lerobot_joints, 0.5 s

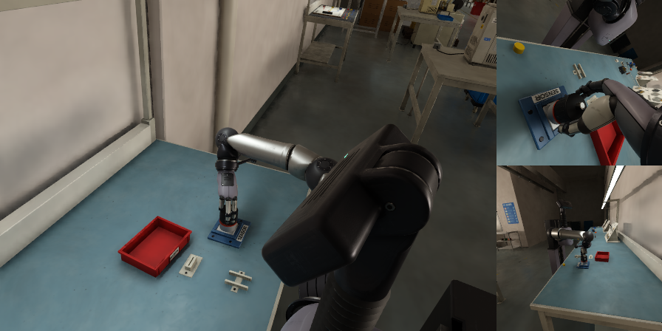R joints 136 67 35 73 -40 -106 -123, 402 -380 875, 0 0 -100, -53 85 0, 62, tips 12 2 105, 20 76 106, 6 76 105, -9 34 56. Torso joints 624. Base. Camera 78 289 1515, 33 -77 -54, -89 -45 10
{"j1.pos": 136.0, "j2.pos": 66.8, "j3.pos": 35.1, "j4.pos": 72.6, "j5.pos": -40.3, "j6.pos": -105.8, "j7.pos": -122.6, "grip.pos": 76, "thumb_x.pos": 12.5, "thumb_y.pos": 2.0, "thumb_z.pos": 104.7, "index_x.pos": 20.2, "index_y.pos": 76.4, "index_z.pos": 105.5, "middle_x.pos": 5.5, "middle_y.pos": 76.0, "middle_z.pos": 105.3, "ring_x.pos": -8.5, "ring_y.pos": 33.5, "ring_z.pos": 55.5, "t1.pos": 623.7, "forward.pos": 0.0, "left.pos": 0.0, "turn_left.pos": 0.0}

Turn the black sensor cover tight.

{"j1.pos": 133.3, "j2.pos": 62.8, "j3.pos": 35.7, "j4.pos": 71.3, "j5.pos": -42.5, "j6.pos": -110.4, "j7.pos": -135.1, "grip.pos": 58, "thumb_x.pos": 12.6, "thumb_y.pos": 8.5, "thumb_z.pos": 104.7, "index_x.pos": 20.2, "index_y.pos": 69.5, "index_z.pos": 105.5, "middle_x.pos": 5.5, "middle_y.pos": 66.4, "middle_z.pos": 105.3, "ring_x.pos": -8.5, "ring_y.pos": 33.5, "ring_z.pos": 55.6, "t1.pos": 623.8, "forward.pos": 0.0, "left.pos": 0.1, "turn_left.pos": 0.0}
